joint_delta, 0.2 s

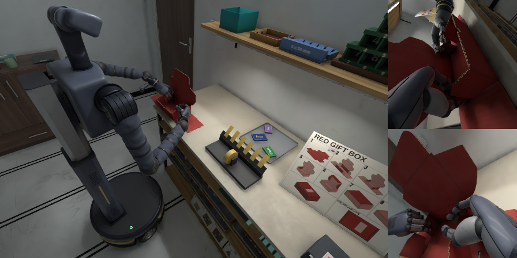R joints 2 13 -16 99 76 -31 15, 524 -25 69, 14 97 -21, 99 -12 8, 16, tips 24 36 123, 24 66 126, 8 68 126, -10 40 64, -21 39 58. L joints 53 50 -73 97 87 -31 -66, 569 136 42, 51 -11 -86, -2 99 -14, 1, tips 15 -37 123, 23 -52 125, 6 -54 125, -10 -43 56, -22 -42 51. Torso joints 711. Base. Camera -147 -823 807, 53 52 -67, 71 -70 2

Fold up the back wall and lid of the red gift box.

R492497501478564506419507t491493501i500499500m498498500r500500500l500500501 L516508508514506480515506t500504500i500497500m500496500r500500500l500500500 B500500500
